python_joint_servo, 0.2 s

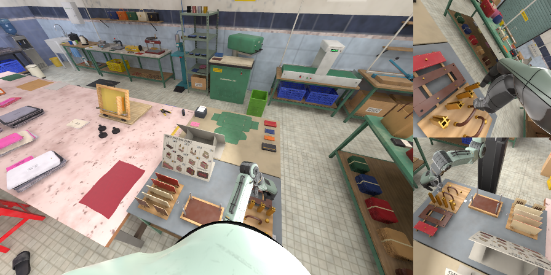R joints 2 8 104 -38 -102 51, 520 -140 205, -19 -6 -98, 36 -93 -1, 22, tips 19 27 149, 20 84 150, 8 52 90, -14 48 80. Torso joints 835. Base. Head 23 46. Camera 104 32 1009, 64 27 -72, 39 -92 0
arm.servo_j([0.042, 0.135, 1.817, -0.672, -1.783, 0.883])
arm.gripper.move(0.022)
arm.move_thumb(0.019, 0.027, 0.149)
arm.move_index(0.020, 0.084, 0.150)
arm.move_middle(0.008, 0.052, 0.090)
arm.move_ring(-0.014, 0.048, 0.080)
torso.move(0.835)
base.move(0.000, 0.000, 0.000)
head.move(0.401, 0.798)

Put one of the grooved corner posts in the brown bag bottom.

arm.servo_j([0.138, 0.191, 1.689, -0.702, -1.784, 0.959])
arm.move_thumb(0.019, 0.028, 0.149)
